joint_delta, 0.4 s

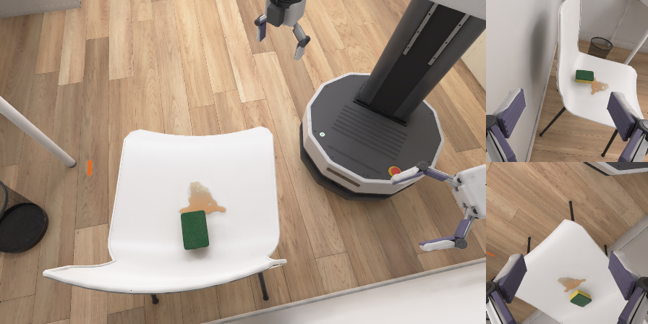R joints 141 26 142 78 20 -92, 354 -314 748, 1 1 -100, 5 100 1, 96. L joints 122 -8 115 140 -68 16, 619 64 805, 67 -66 -34, -66 -74 13, 96. Torso joints 508. Camera 871 -79 1247, -37 -25 -89, -55 84 0

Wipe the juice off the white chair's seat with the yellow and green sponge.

R451489395509421678500
